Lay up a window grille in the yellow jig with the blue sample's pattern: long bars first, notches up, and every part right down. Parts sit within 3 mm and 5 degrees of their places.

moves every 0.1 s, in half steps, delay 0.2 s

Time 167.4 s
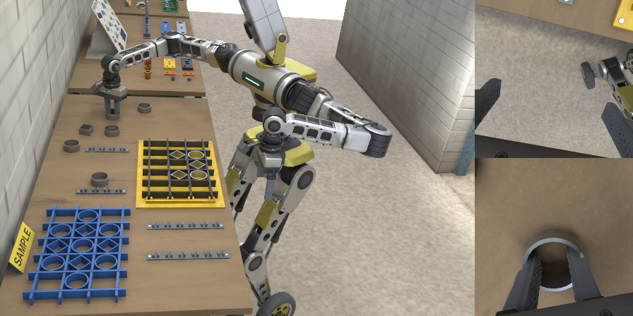C530 R397742722500600500407500537029e452677767 L540712565500600500486500599110e612666566

R518438480
R534446459
R550464439e494490497
R562486424
R569496416
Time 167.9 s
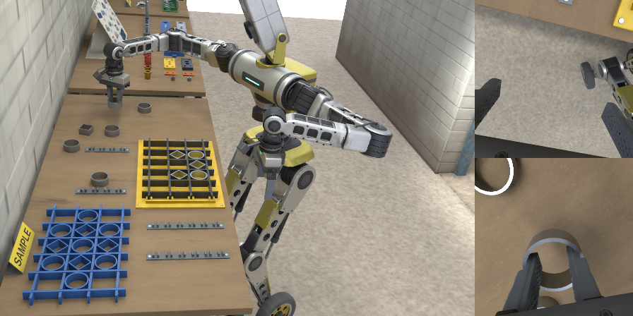C530 R403728714500600500407500537029e452674768 L540712565500600500486500599110e612666566

R571500415
R571500415
R571500413
R571500413
R571500413
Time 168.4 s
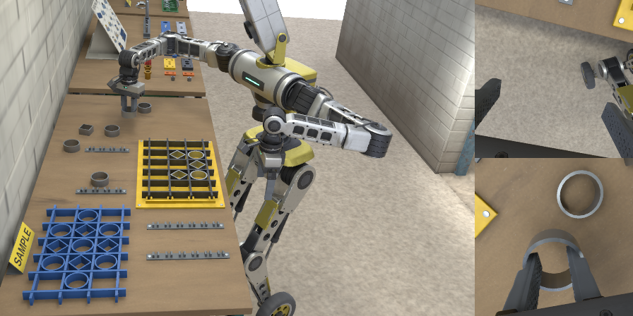C530 R422728692500600501407500537029e446677759 L540712565500600500486500599110e612666566

R571500415
R571498415e469512425
R571498413
R571498413
R571500413
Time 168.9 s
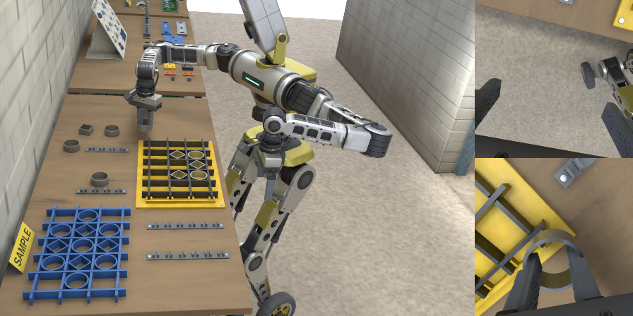C530 R441727668500600501407500537029e438682740 L540712565500600500486500599110e612666566

R571500415
R573500415498500500500
R571498415
R569498414
R566500418e516488401
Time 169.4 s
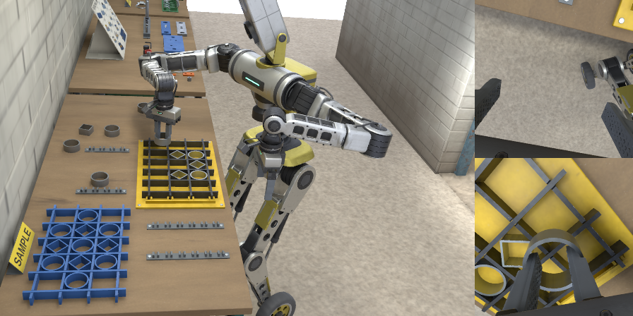C530 R460728645500600500407500537029e436685712 L540712565500600500486500599110e612666566

R555510435e516482423
R539522456e513490451
R518532476
R505534490
R500524500
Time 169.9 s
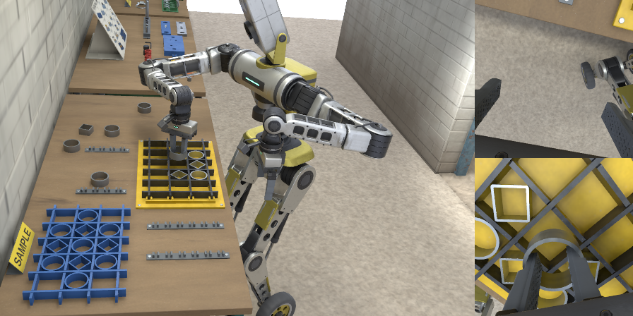C530 R472732630500600500407500537028e439684694 L540712565500600500486500599110e612666566

hold
hold
hold
R502504502
R502510502
R502512502
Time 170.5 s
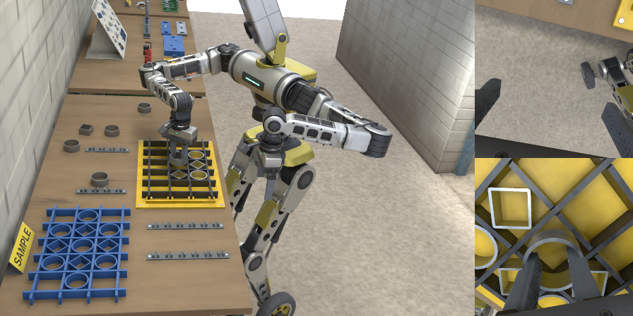C530 R472735630500600500407500537028e440686695 L540712565500600500486500599110e612666566

R500512502
R500516500
R500522500
R500524500
R500522500
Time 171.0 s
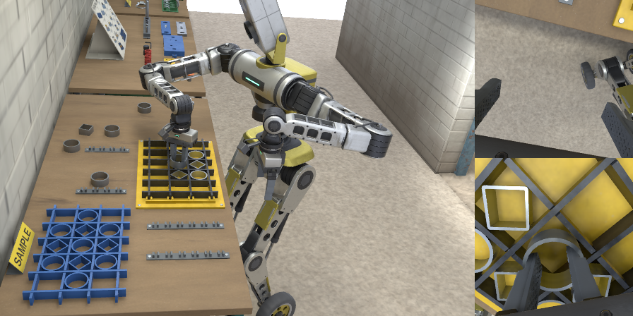C530 R472739631500600500407500537028e440688695 L540712565500600500486500599110e612666566

R500516500
R500512500
R500506500
hold
hold
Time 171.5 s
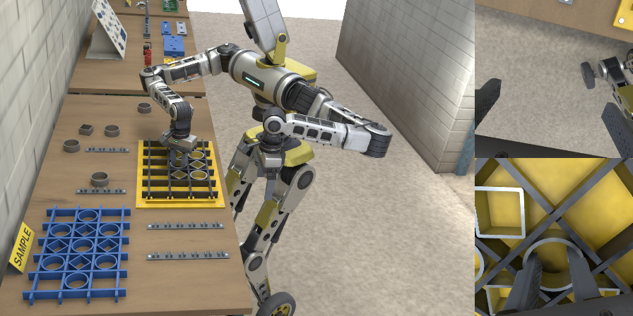C530 R472744631500600500407500537028e440690695 L540712565500600500486500599110e612666566

R500500500500502500490
R500500500500500500490
R500500500500500500490
R500500500500500500495
hold
hold
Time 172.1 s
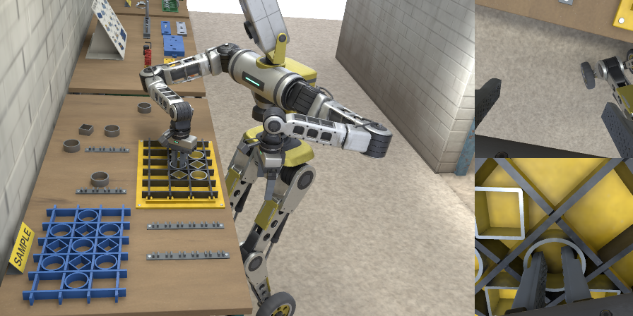C530 R472744631500600500407500538013e440690695 L540712565500600500486500599110e612666566

R500490500
R500474500
R498454500
R496440504
R481438512500498500493
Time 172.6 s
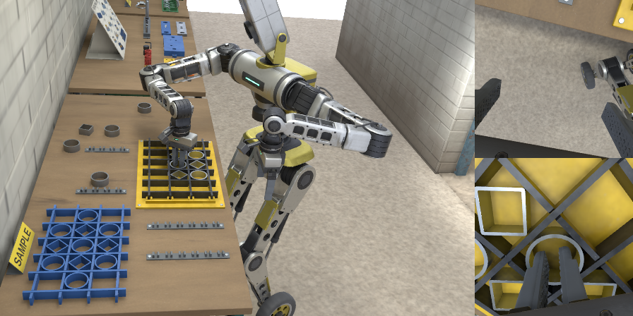C530 R472738631500600500407500538013e440688695 L540712565500600500486500599110e612666566

R457450526500496500500
R434468540500496500500
R419486548500494500500
R412498554500494500500
R408502555500494500500
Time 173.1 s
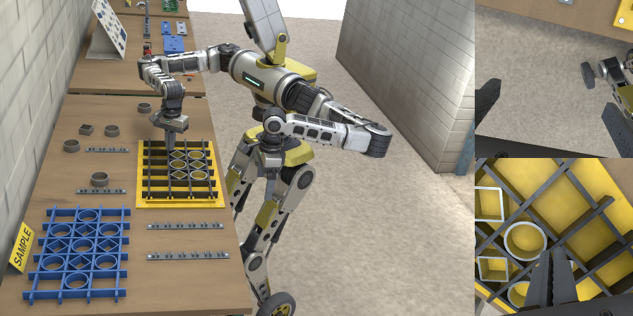C530 R459727638500600499406500534002e436681706 L540712565500600500486500599110e612666566

R408500555502494500500
R408500555502494500500
R408500555500494500500
R406500557500496500500
R406500555500496500500
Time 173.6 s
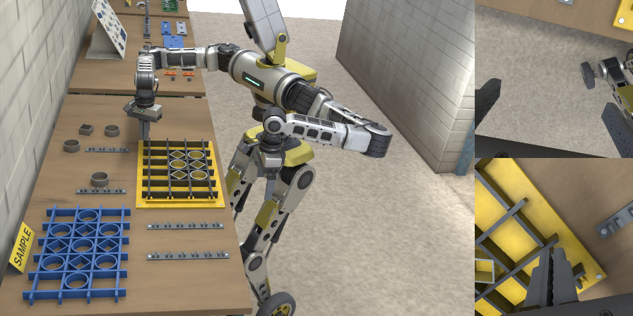C530 R435727653500600500404501529002e435680725 L540712565500600500486500599110e612666566

R408500555500494502500
R408500555500494502500
R408500555500494502500
R408500555500494500500
R408500555500494500500
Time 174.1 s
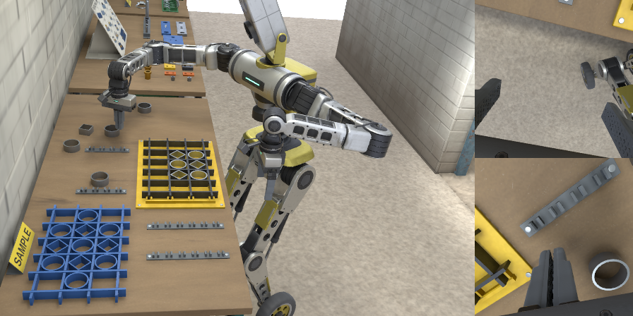C530 R410727668500600499403500525002e436678736 L540712565500600500486500599110e612666566

R408500555502494502500
R408500555502494502500
R415500550500494500500
R428500541500494500500
R451504529500496502500
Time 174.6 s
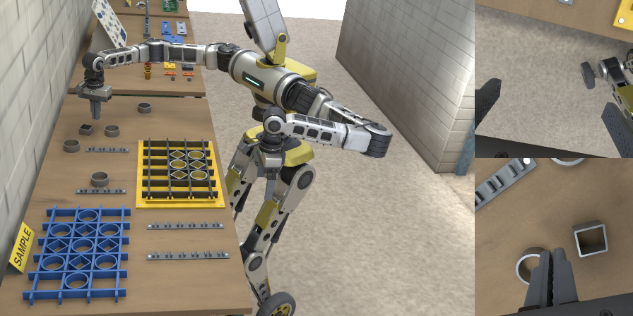C530 R386728683501600500402501520002e436677735 L540712565500600500486500599110e612666566

R474514516
R489516505
R498510500
hold
hold
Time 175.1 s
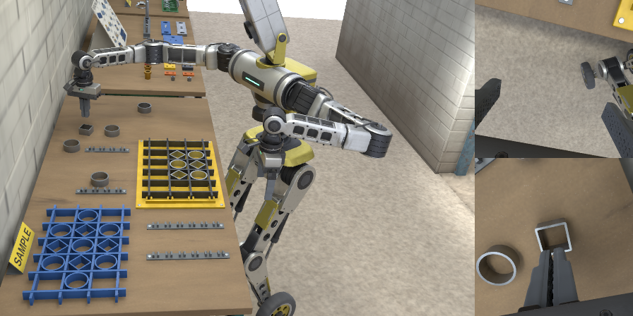C530 R379730687500600500402500518002e435677732 L540712565500600500486500599110e612666566

hold
R500518500
R500538500
R500558500
R500566500
